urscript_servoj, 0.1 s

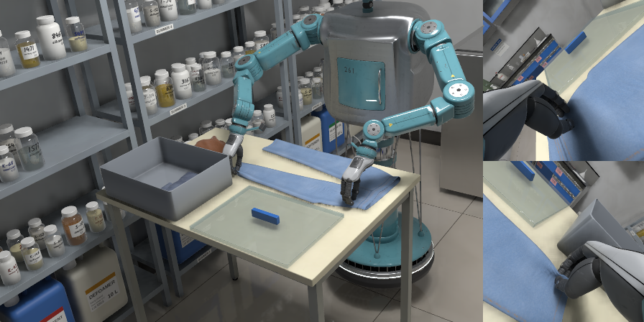R joints 68 41 -79 79 43 -53 51, 607 -257 13, -5 0 -100, 100 -2 -5, 2, tips 17 42 120, 20 56 122, 4 61 123. L joints 65 42 -80 92 27 -56 66, 584 212 16, 8 0 -100, -100 1 -8, 15, tips 16 -34 123, 21 -64 125, 4 -65 125. Torso joints 300. Base. Camera 1941 1020 953, -66 -61 -44, -63 76 -12
servoj([1.1892, 0.7144, -1.3819, 1.3852, 0.7538, -0.9242, 0.8912]) # right
rq_move(250) # right
set_thumb([0.017, 0.042, 0.120]) # right
set_index([0.020, 0.056, 0.122]) # right
set_middle([0.004, 0.061, 0.123]) # right
servoj([1.1283, 0.7286, -1.4032, 1.6043, 0.4729, -0.9696, 1.1478]) # left
rq_move(215) # left
set_thumb([0.016, -0.034, 0.123]) # left
set_index([0.021, -0.064, 0.125]) # left
set_middle([0.004, -0.065, 0.125]) # left
set_torso([0.300])
set_base([0.000, 0.000, 0.0000])

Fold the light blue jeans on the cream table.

servoj([1.1852, 0.7203, -1.3819, 1.3977, 0.7498, -0.9276, 0.8973]) # right
rq_move(255) # right
set_thumb([0.018, 0.055, 0.115]) # right
set_index([0.020, 0.046, 0.119]) # right
set_middle([0.004, 0.056, 0.122]) # right
servoj([1.1196, 0.7311, -1.4043, 1.6145, 0.4603, -0.9747, 1.1573]) # left
rq_move(211) # left
set_thumb([0.015, -0.031, 0.124]) # left
set_index([0.021, -0.061, 0.125]) # left
set_middle([0.004, -0.061, 0.125]) # left
